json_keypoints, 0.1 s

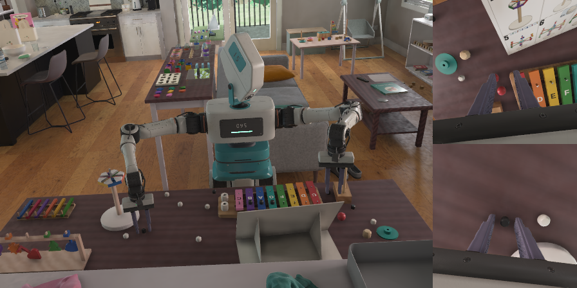R 462 -461 756, 0 0 -100, 19 -98 0, 41. L 495 350 934, 0 0 -100, -16 -99 0, 37. Base. Camera 1806 -52 1830, -89 -4 -45, -1 100 -7
{"right": {"points": [461.7, -461.3, 876.1, 456.1, -431.3, 756.1, 467.9, -491.1, 756.1]}, "left": {"points": [494.1, 349.3, 1053.9, 490.2, 321.6, 933.9, 499.2, 377.5, 934.0]}, "base": [0.0, 0.0, 0.000]}

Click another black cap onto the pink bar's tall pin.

{"right": {"points": [461.7, -461.2, 876.4, 460.1, -450.8, 756.4, 464.2, -471.4, 756.4]}, "base": [0.1, 0.1, 0.000]}
